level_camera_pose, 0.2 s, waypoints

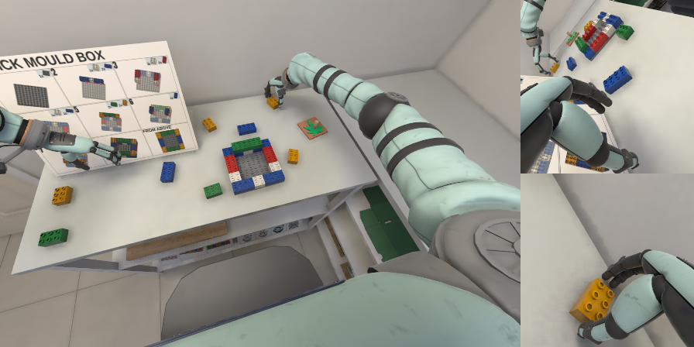R 74 505 610, 0 100 0, -59 0 81, 57, tips 13 6 104, 20 76 105, 5 75 105. L -404 442 265, 0 100 0, -95 0 -30, 62, tips 13 -2 104, 20 -77 105, 6 -77 105. Base. Head -15 53. Camera 529, 4 87 48, 100 -4 0
R519626403500600500441500581057t500500500i500500500m500500500 L399611316500600500405500470062t500500500i500500500m500500500 B500500500 E500500

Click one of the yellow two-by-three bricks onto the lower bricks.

R519628403500600500441500581047t500505500i500495500m500494500
